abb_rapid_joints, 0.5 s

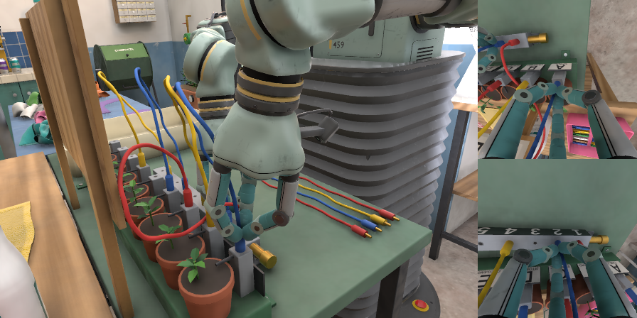R joints 82 -6 -92 56 -121 87 150, 576 125 64, 9 19 -98, 39 90 21, 3, tips 0 -7 145, 10 4 147, -10 5 147. L joints 92 35 -97 56 -104 92 107, 649 285 133, 9 -19 -98, -41 89 -21, 2, tips 0 6 145, 10 -4 147, -9 -4 147. Torso joints 330. Base. Camera 826 552 348, -51 -77 -38, -82 57 -5
T_ROB_R: MoveAbsJ [82.0,-5.6,-91.5,55.9,-120.6,86.5,150.1], vmax, fine, tool0;
T_ROB_R: g_MoveTo 2.9;
T_ROB_R: Set_thumb [0.0,-6.6,145.2];
T_ROB_R: Set_index [10.3,4.2,146.7];
T_ROB_R: Set_middle [-9.5,4.7,146.5];
T_ROB_L: MoveAbsJ [92.0,35.0,-97.1,56.1,-104.0,92.3,106.6], vmax, fine, tool0;
T_ROB_L: g_MoveTo 2.3;
T_ROB_L: Set_thumb [0.0,6.5,145.2];
T_ROB_L: Set_index [10.0,-3.9,146.6];
T_ROB_L: Set_middle [-9.4,-4.2,146.8];
Set_torso [330.2];
Set_base [0.0,0.0,0.0];

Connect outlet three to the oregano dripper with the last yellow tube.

T_ROB_R: MoveAbsJ [86.6,-0.5,-94.4,73.2,-121.9,93.6,157.6], vmax, fine, tool0;
T_ROB_R: g_MoveTo 15.4;
T_ROB_R: Set_thumb [0.0,-14.6,146.7];
T_ROB_R: Set_index [13.3,7.9,146.7];
T_ROB_R: Set_middle [-13.7,7.8,146.5];
T_ROB_L: MoveAbsJ [98.9,46.3,-100.3,83.0,-110.3,96.7,118.8], vmax, fine, tool0;
T_ROB_L: g_MoveTo 15.1;
T_ROB_L: Set_thumb [0.0,14.5,146.9];
T_ROB_L: Set_index [13.6,-8.0,146.5];
T_ROB_L: Set_middle [-13.9,-8.3,146.7];
Set_base [0.4,0.1,0.0];
